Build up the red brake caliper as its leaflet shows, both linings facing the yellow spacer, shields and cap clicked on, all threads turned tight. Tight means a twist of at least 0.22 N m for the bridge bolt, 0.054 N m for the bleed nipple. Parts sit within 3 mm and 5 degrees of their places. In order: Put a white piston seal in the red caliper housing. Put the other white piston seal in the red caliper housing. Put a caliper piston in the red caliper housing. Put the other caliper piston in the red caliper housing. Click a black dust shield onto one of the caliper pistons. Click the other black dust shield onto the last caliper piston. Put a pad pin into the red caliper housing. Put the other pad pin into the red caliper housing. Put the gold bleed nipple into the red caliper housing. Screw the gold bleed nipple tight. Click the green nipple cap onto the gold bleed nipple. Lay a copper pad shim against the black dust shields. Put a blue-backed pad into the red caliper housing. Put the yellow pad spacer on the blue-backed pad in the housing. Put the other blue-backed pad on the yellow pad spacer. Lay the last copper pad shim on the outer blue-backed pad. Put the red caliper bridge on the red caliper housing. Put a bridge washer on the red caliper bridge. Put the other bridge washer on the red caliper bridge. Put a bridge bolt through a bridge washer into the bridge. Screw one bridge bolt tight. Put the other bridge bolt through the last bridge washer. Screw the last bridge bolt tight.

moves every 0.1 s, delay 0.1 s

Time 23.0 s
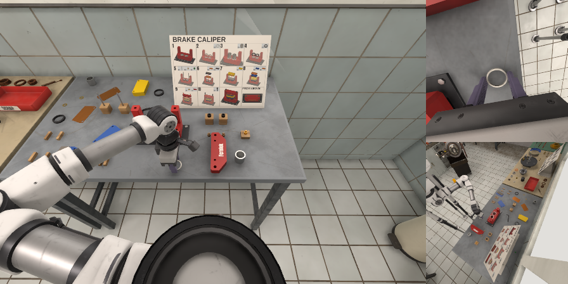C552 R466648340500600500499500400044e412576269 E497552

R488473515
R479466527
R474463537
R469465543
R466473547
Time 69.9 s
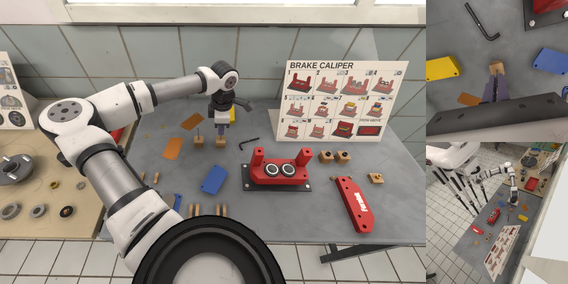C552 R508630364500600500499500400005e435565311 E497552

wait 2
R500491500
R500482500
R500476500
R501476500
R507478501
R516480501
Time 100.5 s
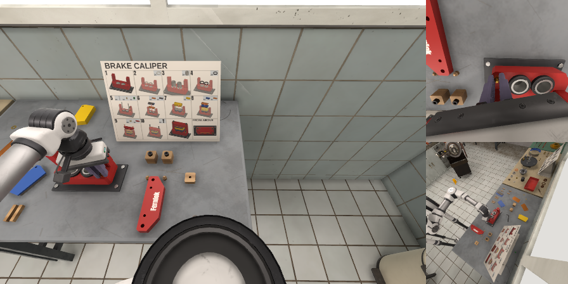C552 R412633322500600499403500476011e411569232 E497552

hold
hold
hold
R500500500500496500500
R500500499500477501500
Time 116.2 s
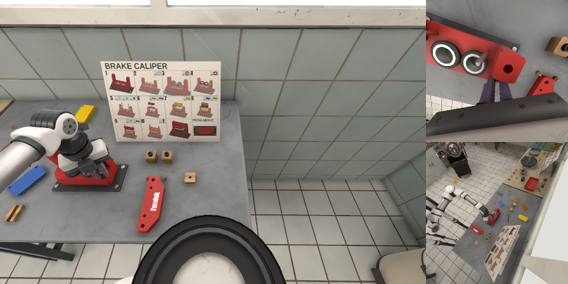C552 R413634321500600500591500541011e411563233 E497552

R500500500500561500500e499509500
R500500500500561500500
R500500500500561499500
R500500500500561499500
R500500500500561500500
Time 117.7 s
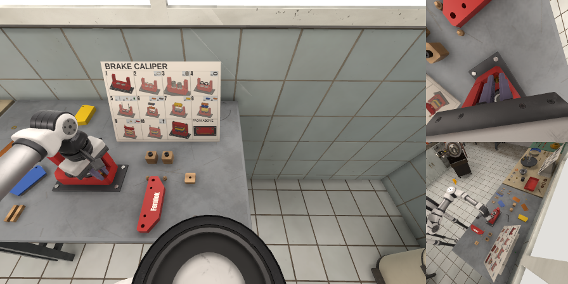C552 R412634321500600500464500407011e411567232 E497552

R500499500500527500500
R500499500500527500500e500504498
R500499500500527500500
R500499500500527500500
R500499500500528500500
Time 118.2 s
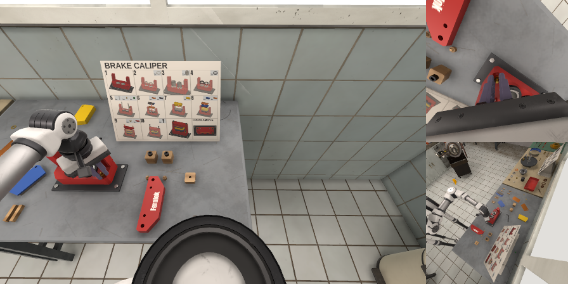C552 R412633321500600499432500426011e411568232 E497552

R500499500501526500500
R500500500500496500500
hold
hold
R500500500500500500500
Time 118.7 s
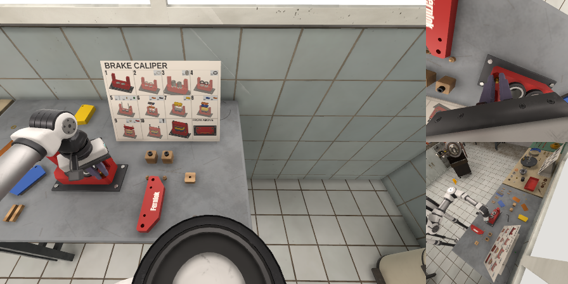C552 R412633322500600499418500442011e411568232 E497552

hold
R500500500500500500511
hold
hold
hold
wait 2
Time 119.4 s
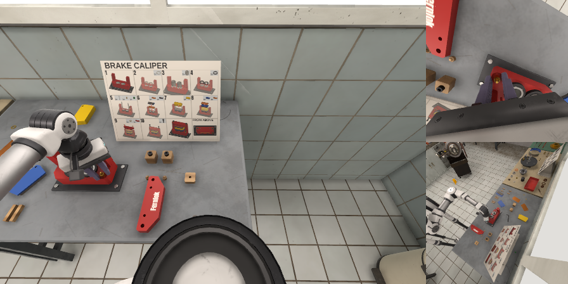C552 R412633321500600499418500442022e411568232 E497552

R500499500
R500493500
R500486500
R503481501
R508481503500498500504
R524483510500493500500
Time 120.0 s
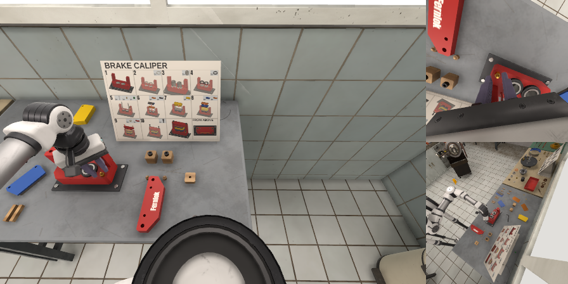C552 R413627322500600499419500442022e411565232 E497552

R541486518500486500500
R556489524500480500500
R561490527500475500500
R563491527500471500500
R563491527500468499500
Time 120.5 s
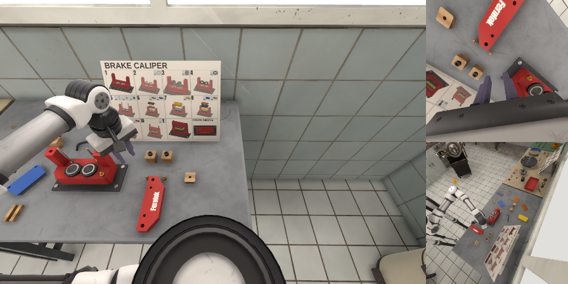C552 R437621332499600500441499420026e411559244 E497552

R563491528500466499500
R563491529500464500500
R562491531500463500500
R560491533500462500500
R559491534501461499500
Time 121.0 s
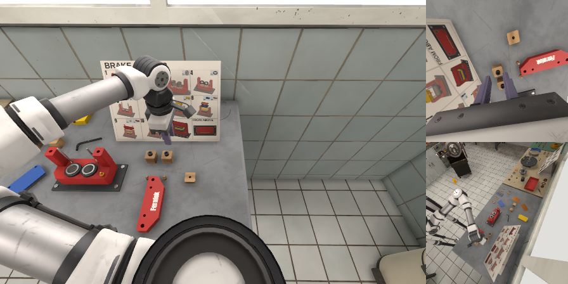C552 R469616347499600499498499400026e416551272 E497552

R559491535501460500500
R558490537501461500500
R557490539500462500500e537501555
R555491541500464500500e538508552
R554492542501465500500
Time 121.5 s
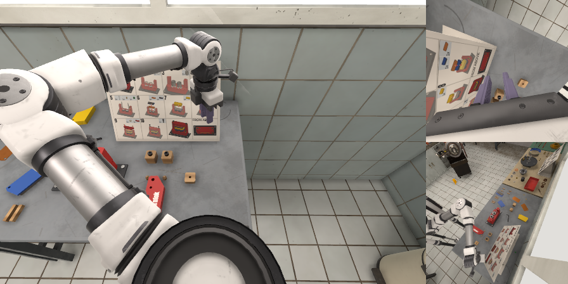C552 R498611366500600499561499421026e432545301 E497552

R554491542501468500500
R554491542501470500500
R553492543501474500500
R551494543501477500500
R542500535501484500500
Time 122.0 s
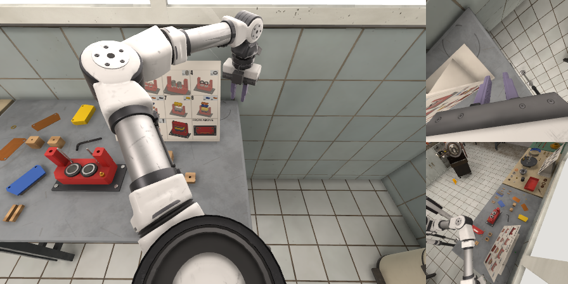C552 R526607387500600499592500462026e458545323 E497552

R530507525501492500500
R515507514501497500500
hold
R499500502
hold
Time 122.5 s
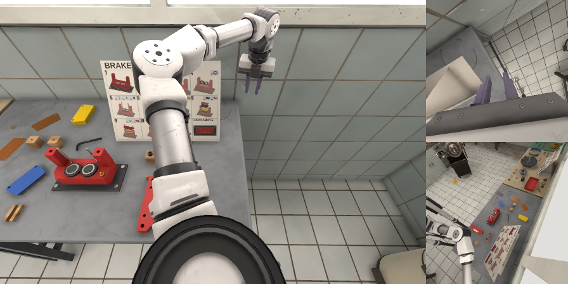C552 R537609396500600499596500473026e475549331 E497552

R499500500
R493495495501496500500
R484490490501491500500
R476490484500477500500
R472495481499464500500e470491484
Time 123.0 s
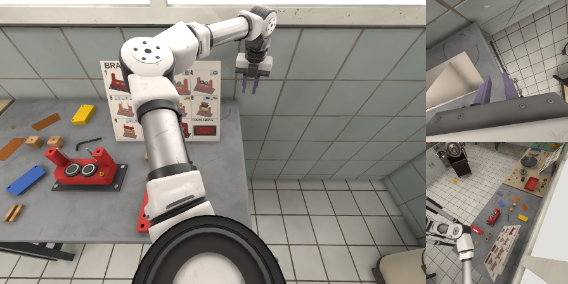C552 R533607393500600501598500481026e471547329 E497552

R472499481499456500500e469498485
R474500483500454500500e472498485
R476501484500453500500e473503486
R477501484500453500500e476501486
R476501483499453500500e474505485
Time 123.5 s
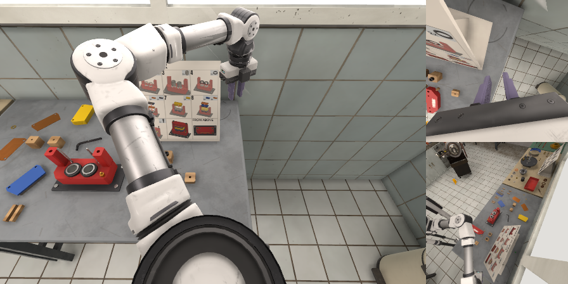C552 R519606384500600501583500556026e457544322 E497552

R474501482499453500500e474503483
R473501482500457500500e475499481
R474501483500464500500e478493479
R482500488500478500500e487493485
R493500494499491500500
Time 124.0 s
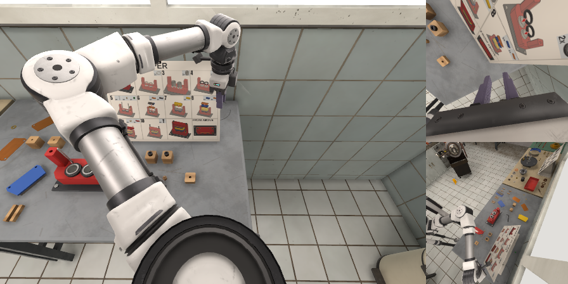C552 R508607376500600501529499596026e444544312 E497552

R499500499499498500500
hold
hold
B500502500
B500505500
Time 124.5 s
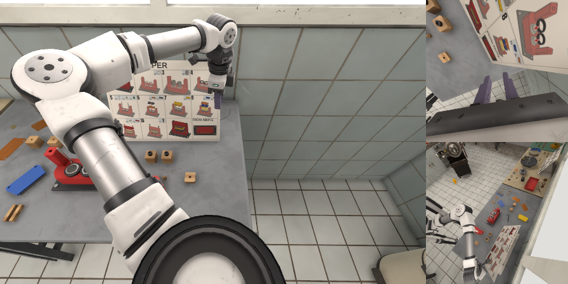C552 R505606375500600500521500598026e443543311 E497552

B500509500
B501512500
R500500500 B501516500
B501520500
B501524500
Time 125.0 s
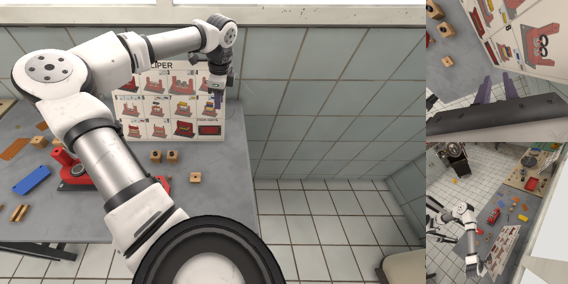C552 R506606375500600500521500598026e443543311 E497552

B502527500
B502530500
B502533500
B501536500
B502539500
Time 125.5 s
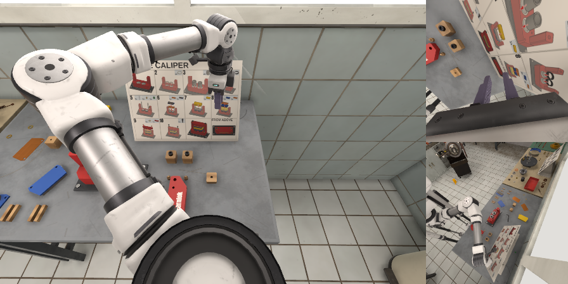C552 R506606375500600500521500598026e444543311 E497552

B502541500
B502542500
B502544500
B502545500
B503547500
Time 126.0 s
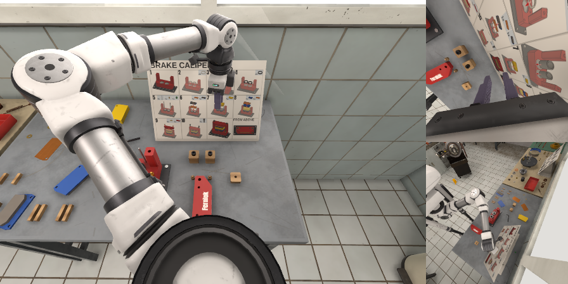C552 R506606375500600500521500598026e445543311 E497552

B503547500
B503548500
B502548500
B502548500
B502547500
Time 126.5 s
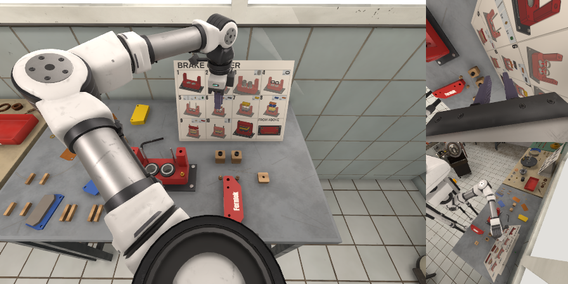C552 R506606375500600500521500598026e443543311 E497552

B502546501
B502545501
B502544500
B502542500
B502539500
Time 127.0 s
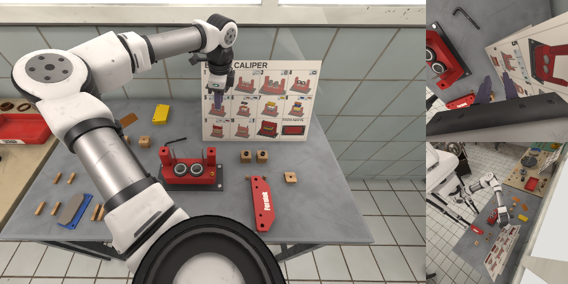C552 R506606375500600500521500598026e445543311 E497552

B502537500
B502535500
B502532500
B502529500
B501525500
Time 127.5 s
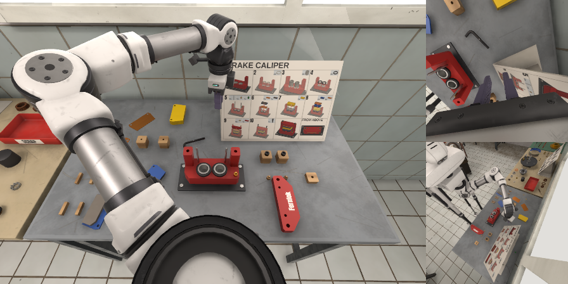C552 R506606375500600500521500598026e444543311 E497552

B501522500
B501518500
B501515500
B501511500
B500507500
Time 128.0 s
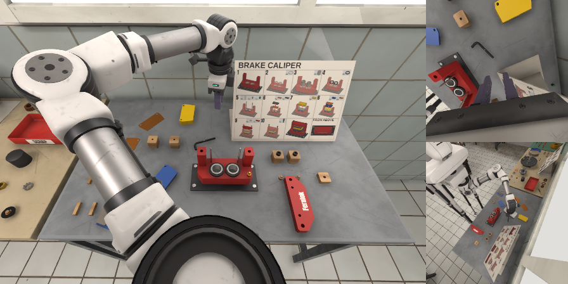C552 R506606375500600500521500598026e443543311 E497552

hold
hold
hold
hold
hold
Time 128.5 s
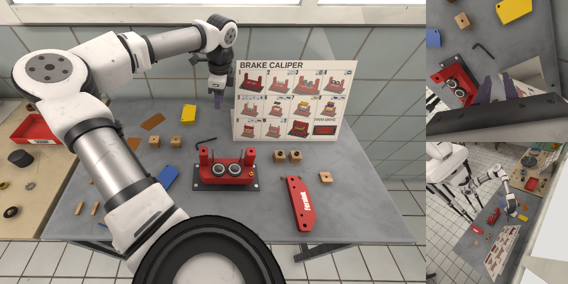C552 R506606375500600500521500598026e443543311 E497552

R493509494500493500500
R487520489500484500500
R482534486500471500500
R484543487500464500500
R488552490500469500500
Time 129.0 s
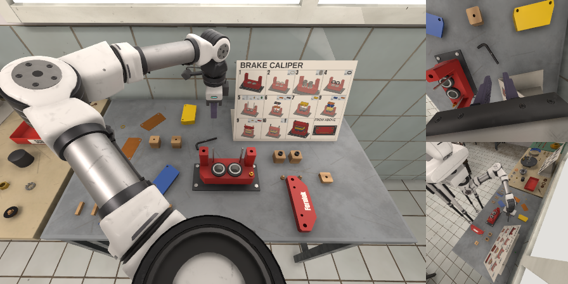C552 R501616371500600500493500600026e439544308 E497552

R493555493500480500500
R497548497500491500500
R499535499500497500500
R500518500
R500507500
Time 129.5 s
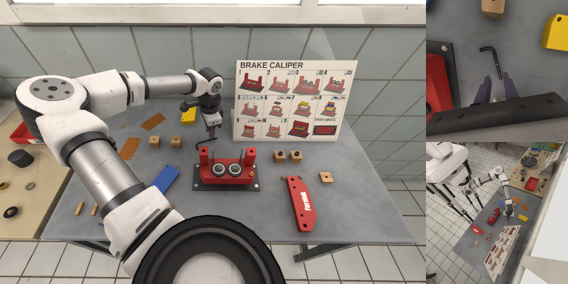C552 R498639368500600500468500595026e437552309 E497552

hold
hold
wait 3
R499499500
hold
hold
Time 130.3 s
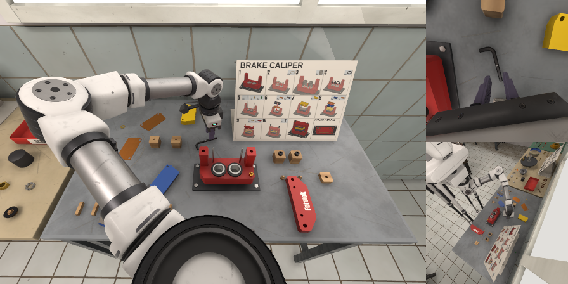C552 R498639369500600500468500595026e436553309 E497552

hold
R499512502
R498523504500499500500
R499527503
R500521501
R500512500
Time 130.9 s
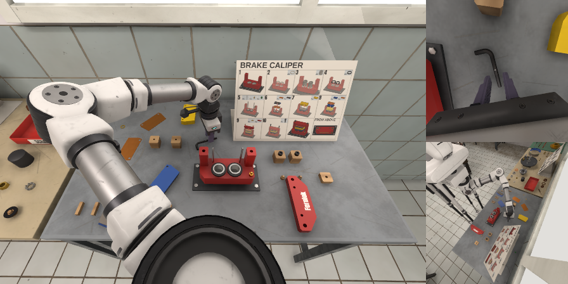C552 R497646370500600500467500594026e437557310 E497552

hold
hold
R500501500500500500474
hold
hold
hold
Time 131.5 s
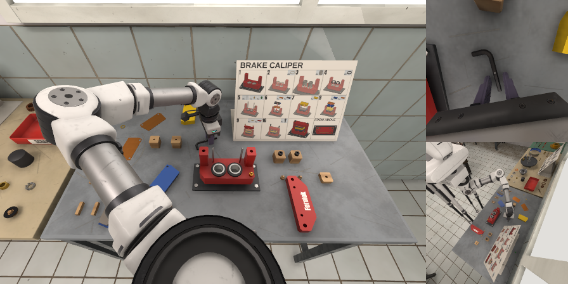C552 R497649370500600500467500594024e437558311 E497552

hold
hold
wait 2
R500493500
R500485501500502500500
R500483503500508500500
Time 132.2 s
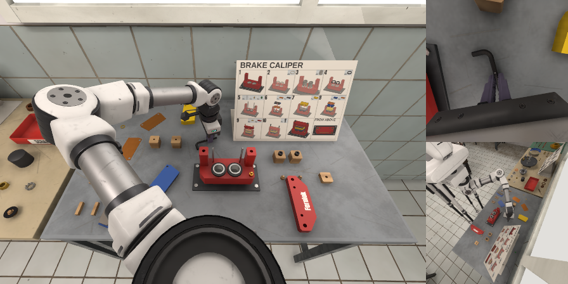C552 R497647370500600500467500594008e437558311 E497552

R501488505500515500500e500500500
R501494505500523500500
R501497503500530500500
R501499502500534500500
R501499501500535500500
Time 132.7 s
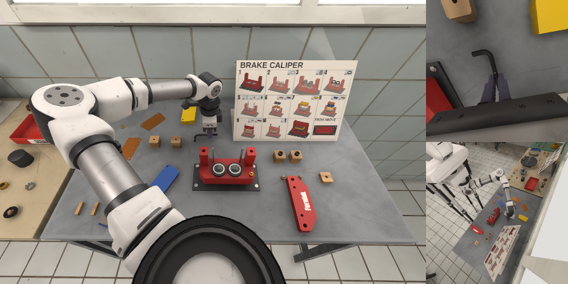C552 R498643371500600500504500600008e437557311 E497552

R501499501500537500500
R500499502500539500500
R500499502500540500500
R500499502500541500500
R500499501500543500500
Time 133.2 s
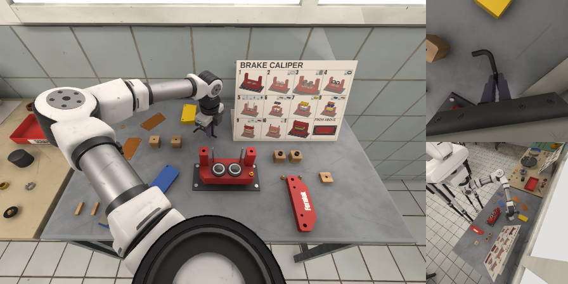C552 R498642372500600500565500576008e437559311 E497552

R500499501500545500500
R501499502500547500500
R501498502500549500500
R501498502500550500500
R500499502500550500500
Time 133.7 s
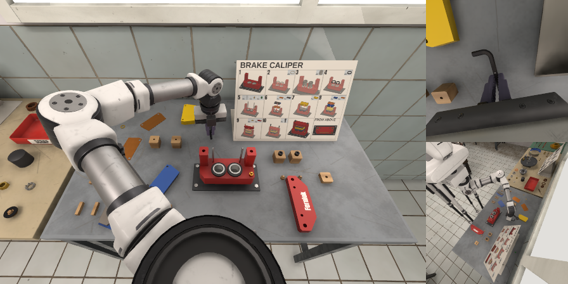C552 R498642373500600500600500504008e437561311 E497552

R500500502500550500500
R501499502500551500500
R501499502500551500500
R501498502500551499500
R500499502500550499500
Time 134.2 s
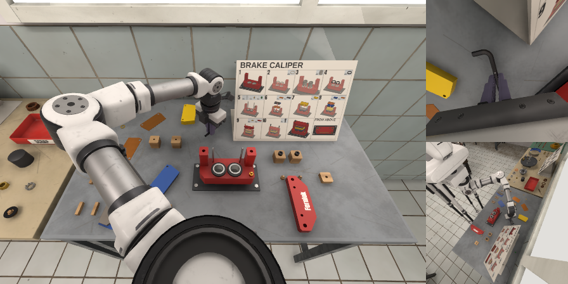C552 R498641374500600500573500431008e437563312 E497552

R500499502500548500500
R500499502500541500500
R501500504500531500500
R502505509500517500500
R504511514500507500500
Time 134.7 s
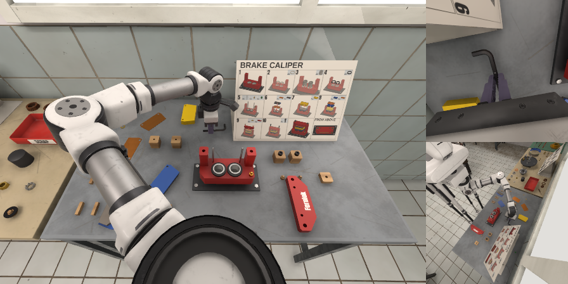C552 R498641375500600500506500400008e437565312 E497552

R503518512
R502521506501501500514
R501515501
hold
R500500500
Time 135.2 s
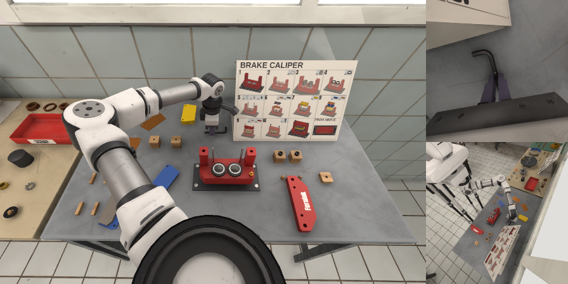C552 R500649380500600500499500400013e440569316 E497552

hold
hold
R499499500500500499500
R499497500500500494500
R498496500500500487500
R496496500499500478500
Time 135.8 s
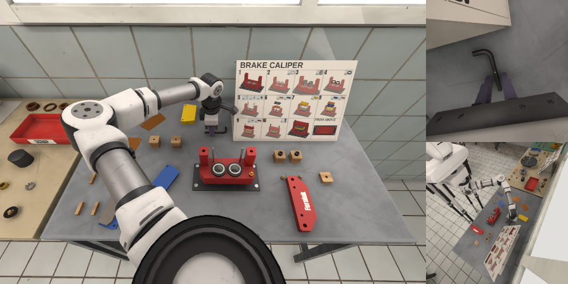C552 R500648380503600500499500400022e439570315 E497552

R496497500499500472500
R495497500500499467500e475549465
R495497500500499465500
R493497500500500465500
R494497501500500467500
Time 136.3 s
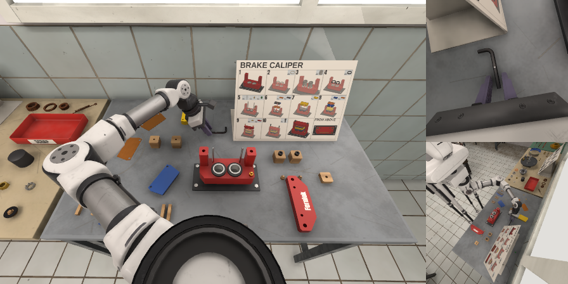C552 R498646379544590500499500400022e427589300 E497552

R495498500500500472500
R497499500500500478500
R498500500500500488500
hold
hold
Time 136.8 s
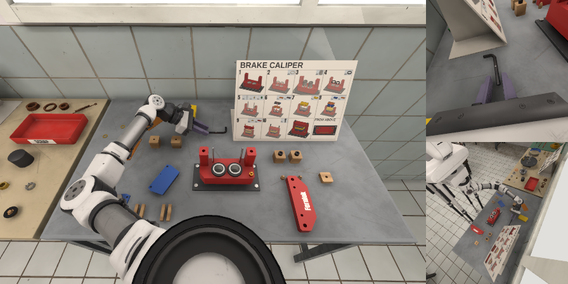C552 R495645380582558500499501400022e428608292 E497552

R500500500499500500500
R500500500
R500501500
R500503499
R500504499
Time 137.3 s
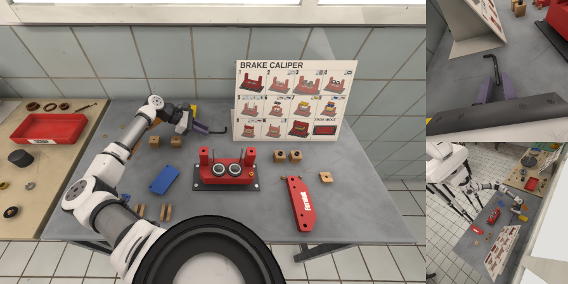C552 R495645380582557499499500400022e428608292 E497552

R499504500
R500504500
R500504500
R500500500
hold
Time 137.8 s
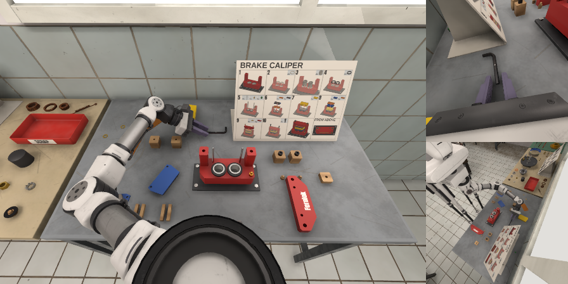C552 R495647380582557499499500400022e429609292 E497552

hold
hold
hold
hold
R500500500500500500478
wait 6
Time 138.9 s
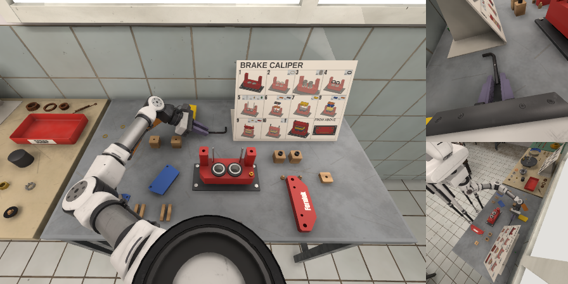C552 R495647379582557499499500400009e428608292 E497552

hold
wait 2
Re498494501
Re494482503
Re491471505
Re492467508
